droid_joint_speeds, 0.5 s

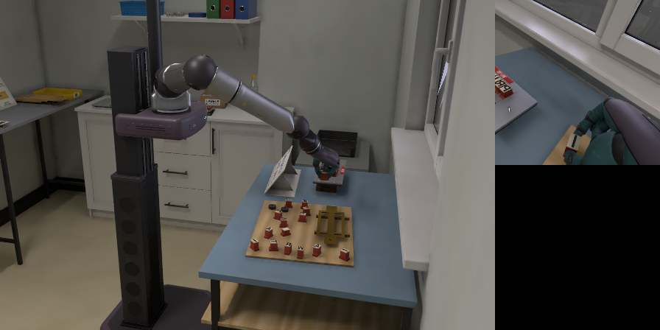R joints 53 76 58 89 -47 20 -5, 621 -25 134, -9 31 -95, 96 29 1, 6, tips 16 32 124, 16 62 124, 7 45 63, -10 42 56, -22 41 51. Torso joints 845. Base. Camera 751 -1660 750, -22 91 -34, 97 24 1

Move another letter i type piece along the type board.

[0.59, 0.14, -0.07, 0.28, 0.07, -0.19, -0.09, 1.00, 0.000, 0.000, 0.000, 0.000, 0.000, 0.000, 0.000, 0.000, 0.000, 0.000, 0.000, 0.000, 0.000, 0.000, 0.000, 0.000, 0.000, 0.000, 0.000]
